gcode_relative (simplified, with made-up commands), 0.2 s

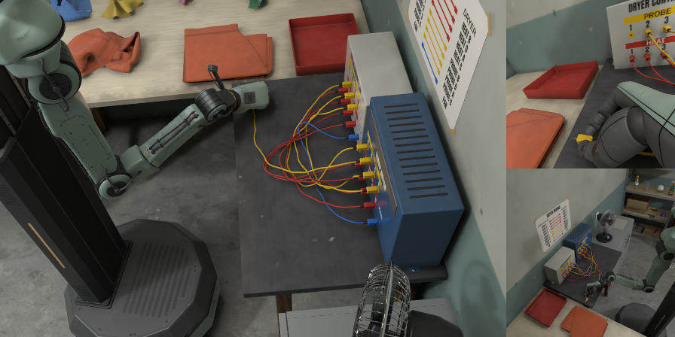R 424 416 15, -19 72 -67, 97 24 -3, 1, tips 22 41 148, 22 69 149, 8 53 80, -13 49 71. Base. Camera 713 -761 1222, -16 58 -80, 98 17 -7

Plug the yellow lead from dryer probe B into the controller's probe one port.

G91 G1 X0.9 Y-0.1 Z7.6 A0.1 B0.0 C-0.5 S0.0
M100 (middle) 0.0 0.0 -1.1
M100 (ring) 0.0 0.5 -1.6
